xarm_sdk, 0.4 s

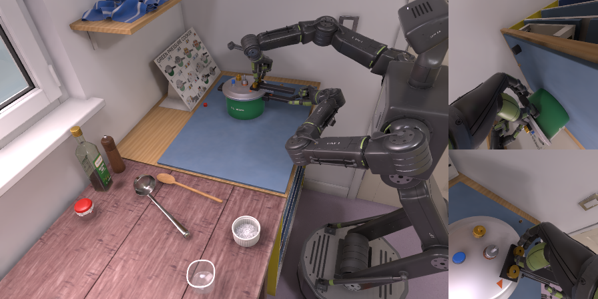R 585 -295 187, 0 0 -100, -19 -98 0, 21, tips 16 27 125, 24 63 125, 6 63 124, -10 43 56, -22 42 51. L 419 -254 114, 95 2 -30, 7 96 27, 23, tips 15 -27 124, 24 -64 125, 6 -67 125, -10 -43 56, -22 -42 51. Base. Camera 230 899 877, 32 -67 -67, -93 -37 -7
right.set_servo_cartesian([584.6, -294.8, 187.1, -180.0, 0.0, -10.7])
right.set_gripper_position(182)
right.move_thumb(15.9, 27.4, 124.6)
right.move_index(24.0, 63.1, 124.8)
right.move_middle(5.9, 62.9, 124.5)
right.move_ring(-10.1, 43.3, 55.8)
right.move_little(-21.9, 41.7, 50.9)
left.set_servo_cartesian([419.0, -253.8, 114.2, 138.0, 66.5, 136.5])
left.set_gripper_position(202)
left.move_thumb(15.1, -27.4, 124.2)
left.move_index(24.0, -63.6, 125.3)
left.move_middle(5.7, -66.8, 125.3)
left.move_ring(-9.8, -42.9, 55.5)
left.move_little(-22.0, -41.6, 50.6)
base.move(0.0, 0.0, 0.0)

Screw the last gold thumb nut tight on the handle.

right.set_servo_cartesian([584.7, -295.0, 192.4, -179.6, 0.4, 26.0])
right.set_gripper_position(241)
right.move_thumb(15.6, 25.0, 124.5)
right.move_index(24.2, 67.2, 125.0)
right.move_middle(5.8, 67.2, 124.7)
right.move_ring(-10.3, 43.6, 55.5)
right.move_little(-21.4, 41.2, 51.5)
left.set_servo_cartesian([418.7, -253.8, 115.1, 138.3, 66.6, 136.8])
left.set_gripper_position(70)
left.move_thumb(15.1, -39.3, 121.1)
left.move_index(23.1, -59.8, 124.3)
left.move_middle(5.5, -57.1, 122.1)
left.move_ring(-9.9, -43.1, 55.3)
left.move_little(-21.7, -41.6, 50.5)
